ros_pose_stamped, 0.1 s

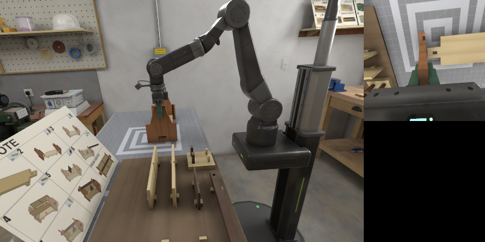R 561 -10 145, 0 0 -100, 1 -100 0, 15. Base. Camera 479 835 453, -2 -93 -38, -100 4 -5
pose: {position: {x: 0.5610, y: -0.0100, z: 0.1453}, orientation: {x: -1.000, y: -0.006, z: 0.000, w: 0.001}}
gripper: {position: 0.0148}
base: {forward: 0.0000, left: 0.0000, turn_left: 0.000}

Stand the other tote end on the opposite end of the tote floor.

pose: {position: {x: 0.5612, y: -0.0162, z: 0.1447}, orientation: {x: -1.000, y: -0.006, z: 0.000, w: 0.000}}
gripper: {position: 0.0000}
